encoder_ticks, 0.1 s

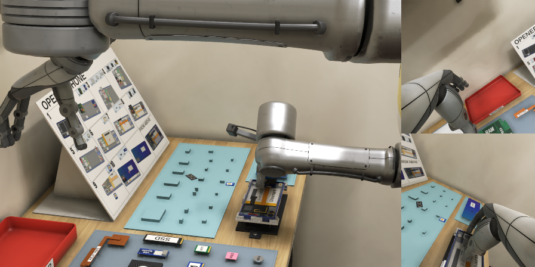R joints -14 12 -8 110 -32 -93 103, 380 -448 47, 18 -7 -98, -9 -99 6, 6, tips 17 35 122, 18 67 124, 7 47 76, -11 44 67. L joints 89 32 -83 85 -123 70 -100, 673 -26 310, 0 0 -100, -100 0 0, 104, tips 9 10 133, 25 -112 135, 6 -113 135, -11 -113 131. Torso joints 882. Base. Camera 194 876 736, 22 -89 -39, -97 -23 -2
1886,2183,1958,3305,1688,988,3219,6,17,35,122,18,67,124,7,47,76,-11,44,67,3060,2411,1104,3014,652,2849,905,104,9,10,133,25,-112,135,6,-113,135,-11,-113,131,882,0,0,2048

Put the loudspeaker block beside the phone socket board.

1872,2188,1954,3309,1690,1018,3224,3,17,37,122,18,65,123,7,47,76,-11,44,68,3060,2411,1104,3013,652,2849,905,104,9,10,133,25,-112,135,6,-113,135,-11,-113,131,882,0,0,2048
